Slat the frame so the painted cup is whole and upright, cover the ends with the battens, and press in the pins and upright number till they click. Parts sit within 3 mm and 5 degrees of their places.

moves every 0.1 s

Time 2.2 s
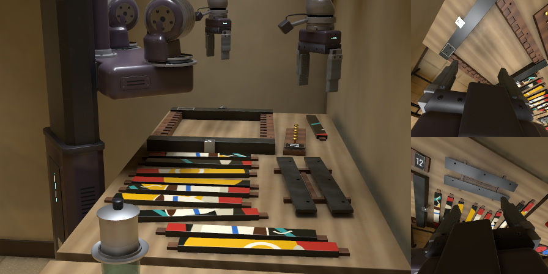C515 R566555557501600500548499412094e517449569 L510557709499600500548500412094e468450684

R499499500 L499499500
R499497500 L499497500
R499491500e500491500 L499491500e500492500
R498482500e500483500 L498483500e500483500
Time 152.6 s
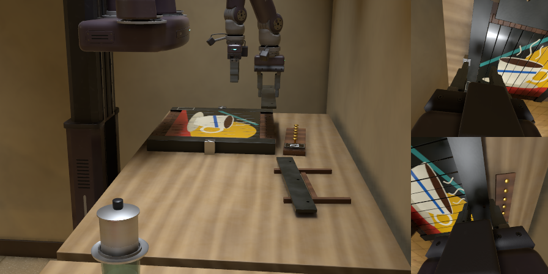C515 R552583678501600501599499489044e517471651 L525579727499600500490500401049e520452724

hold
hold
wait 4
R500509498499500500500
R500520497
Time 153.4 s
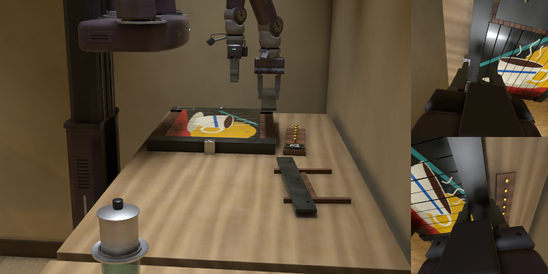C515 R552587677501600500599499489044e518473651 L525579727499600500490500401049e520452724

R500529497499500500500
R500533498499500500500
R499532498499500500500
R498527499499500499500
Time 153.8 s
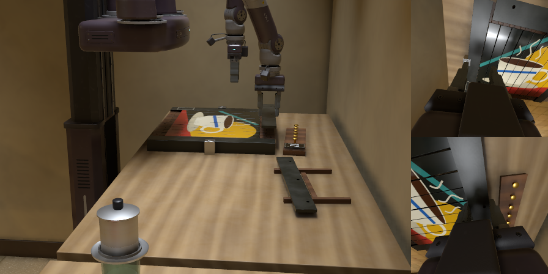C515 R553601677500600498599500489044e520486652 L525579727499600500489500401049e520452724

R498518499499500499500
R499511499499500500500
R499506502501500504500
R498504504503500507500
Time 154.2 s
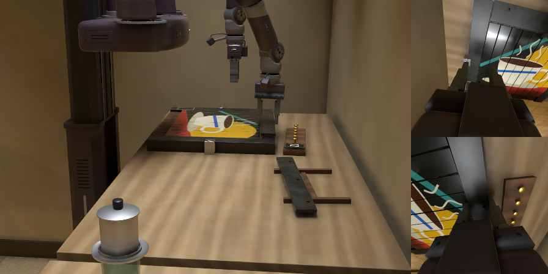C515 R552606677496600498599503489044e520493653 L525579727499600500490500401049e520452724

R499502502504500509500
R498502499504500509500
hold
R498500499501500501510
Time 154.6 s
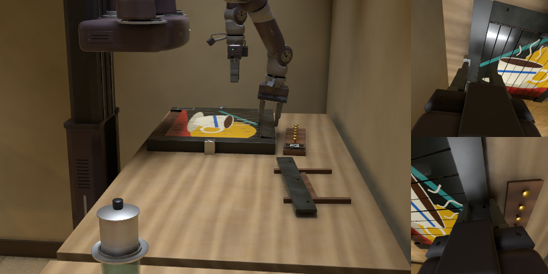C515 R552607678487599502599513490044e522497650 L525579727499600500489500401049e519452724

R498499500500500500508
hold
hold
hold
R497499499
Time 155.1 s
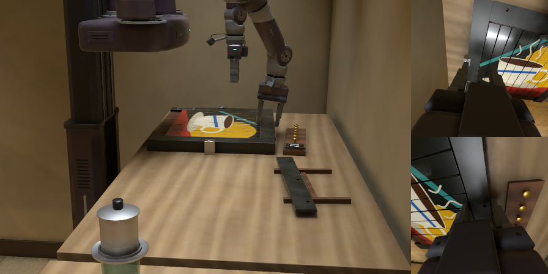C515 R552607678487599502599513490052e522497650 L525579727499600500489500401049e520452724

R495499499
hold
hold
hold
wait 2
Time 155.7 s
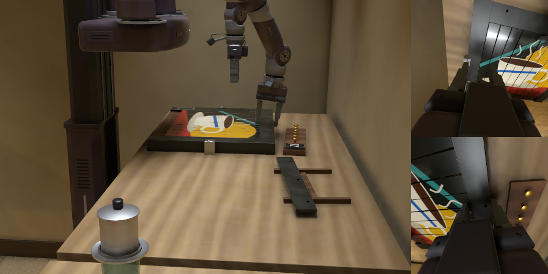C515 R551607678487599502599513490052e522497650 L525579727499600500489500401049e520452724

R499493499500500498500
R500485497499501495500
R499476489498507491500
R496471477498515489500
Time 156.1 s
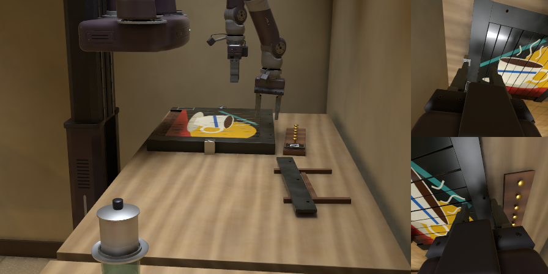C515 R551600675497600501598503482052e521488651 L525579728499600500489500401049e520452724

R491478460499526493500
R487487445499536498500
R485492439499540500500
R485494438499541501503
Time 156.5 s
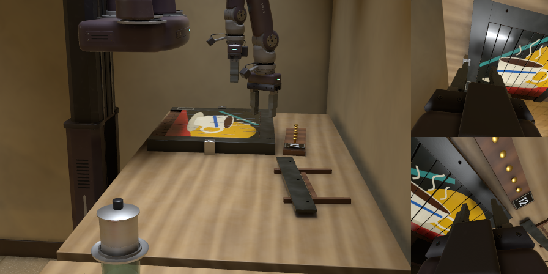C515 R545594651501600501575500434053e522473641 L525579727499600500489500401049e520452724

R485494439499541501500
R484494440499540500500
R484494440499540500500e509488459
R484494439500541501500e510489456 Le494501498
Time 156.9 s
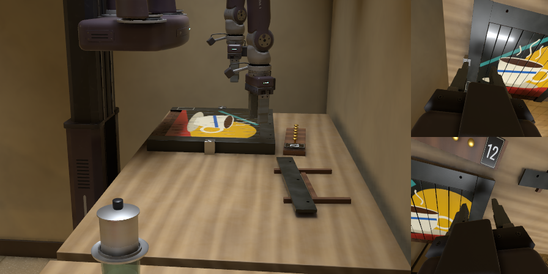C515 R539591625501600500524500403055e525466624 L525579728499600500489500401049e520452724

R485494439500541500500
R485494439500542500500
R484494440500541500500
R483495440500540500503
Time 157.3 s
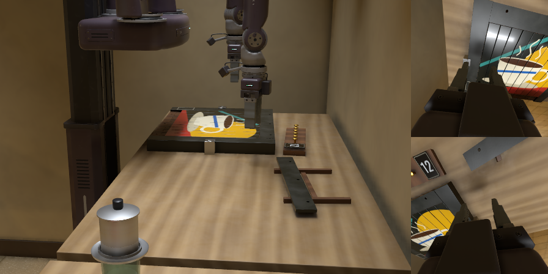C515 R533589599501600500462500407056e524463602 L525579727499600500490500401049e519452724

R483495440500540500500
R484495440500542500500
R484495442500541500500
R484495442500540500500
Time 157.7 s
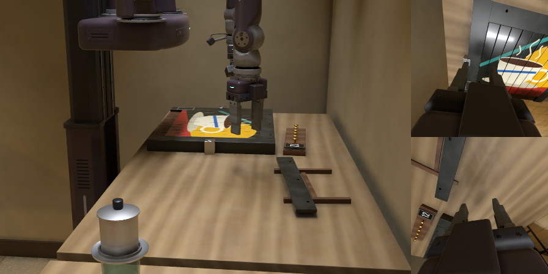C515 R526586572501600500415501447058e516460579 L525579727499600500490500401049e519452724

R484495441500541500500
R483496441499541500500
R483496440499541500500
R483496441499541501500
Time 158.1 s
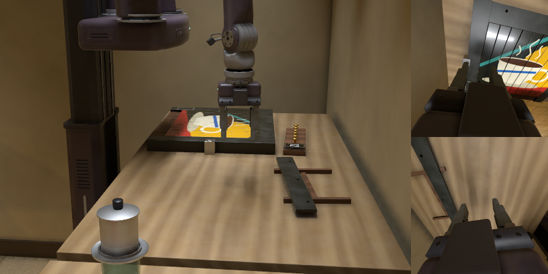C515 R519584546501600500400501506058e508459559 L525579727499600500489500401049e519452724

R484495443499539501500
R486495446499536500500
R488496456499530500500
R491496466499523500503
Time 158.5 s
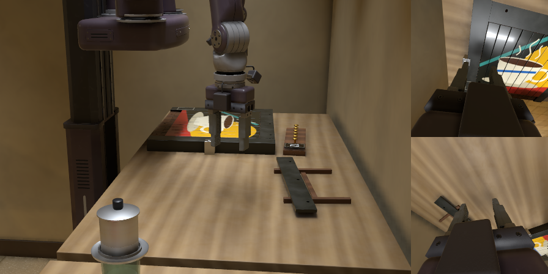C515 R513582525501600500415501553059e498460547 L525579727499600500490500401049e519452724

R494497474499517501500
R495497480499513501500
R497498489499507500500
hold
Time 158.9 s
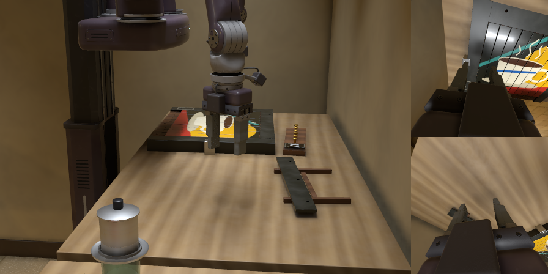C515 R512582518501600499425501566061e495462544 L525579727499600500489500401049e520452724

hold
R499499501
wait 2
R499499502
hold
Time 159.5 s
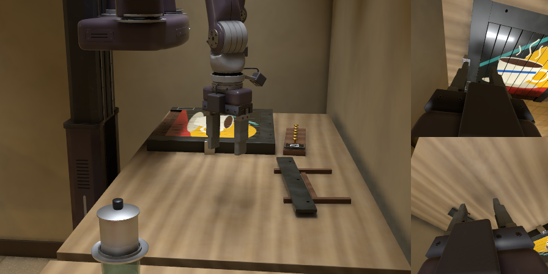C515 R512582518501600499425501566061e495462544 L525579727499600500489500401049e520452724

hold
hold
B499499503
B496496511
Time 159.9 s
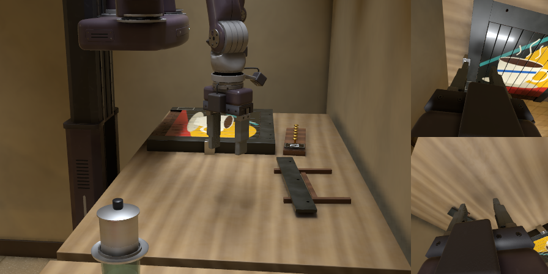C515 R513582518501600499424501565061e496462544 L524579727499600500490500400049e519452724

B491493523
B486489536
B482485546
B479482555
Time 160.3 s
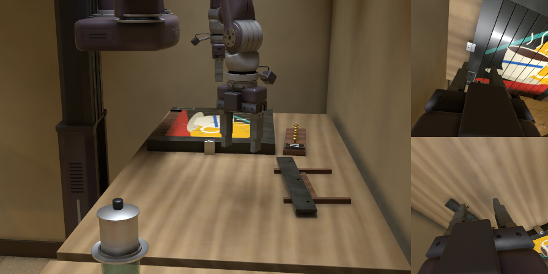C515 R521581522501600499417501556061e500461545 L508579731499600500502500400049e505452727

B477479563
B475477569
B473476573
B472474576
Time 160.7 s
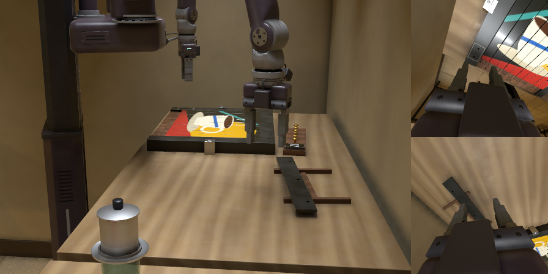C515 R536582531501600499407501536061e510461550 L478579733499600500524500403049e477452728

B473475574
B474476572
B475477568
B477479563
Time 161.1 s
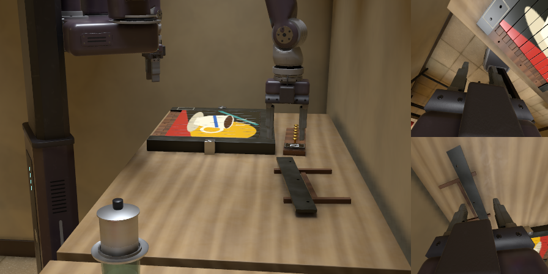C515 R548582543501600499401501515061e519462556 L448579727499600500544500410049e448452723

B480483554
B484486544
B488489533
B492493521
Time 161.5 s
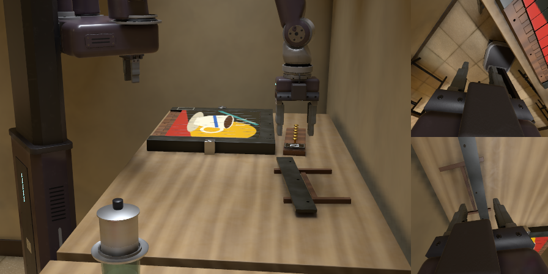C515 R554582551501600500400501503061e525462561 L432579721499600500555500416049e430452716

B496497509
hold
hold
hold
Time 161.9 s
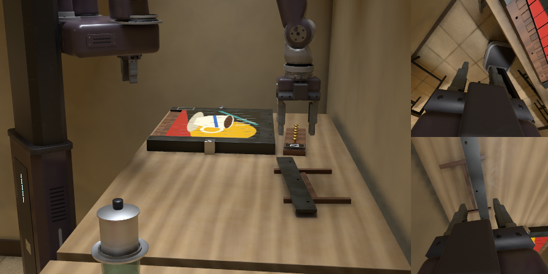C515 R554582552501600499400501502061e525462562 L431579721499600500556500417049e428452715

hold
hold
R499504500
R499511501
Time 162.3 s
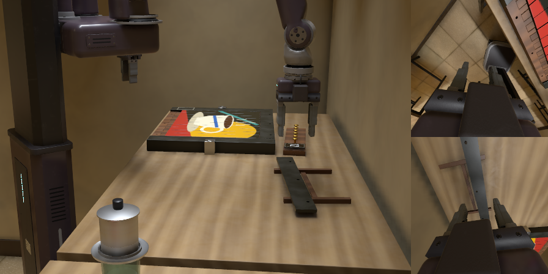C515 R554583552501600500400501502061e525462562 L431579721499600500556500417049e428452715

R499521502
R499528502
R499530502
R498527502
